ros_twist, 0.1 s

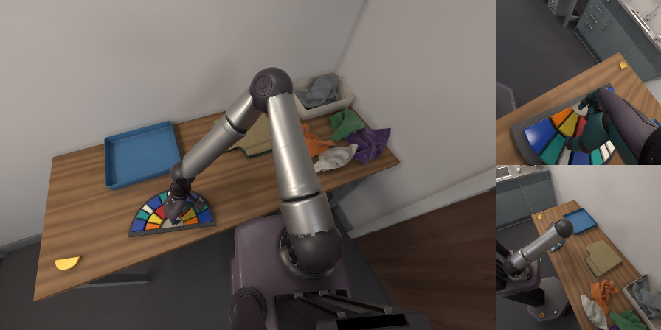R 233 374 48, 9 -14 -99, -61 77 -17, 39, tips 15 9 124, 15 84 125, 6 44 74, -10 40 66, -21 39 59. Base. Camera 8 151 803, 49 -4 -87, -7 -100 0

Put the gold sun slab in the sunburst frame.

twist: {linear: {x: 0.000, y: 0.000, z: 0.000}, angular: {x: 0.00, y: 0.00, z: 0.00}}
gripper: {position: 0.039}
thumb: {thumb_x: 0.000, thumb_y: 0.000, thumb_z: 0.000}
index: {index_x: 0.000, index_y: 0.000, index_z: 0.000}
middle: {middle_x: 0.000, middle_y: 0.000, middle_z: 0.000}
ring: {ring_x: 0.000, ring_y: 0.000, ring_z: 0.000}
little: {little_x: 0.000, little_y: 0.000, little_z: 0.000}
cmd_vel: {linear: {x: 0.000, y: 0.000}, angular: {z: 0.00}}
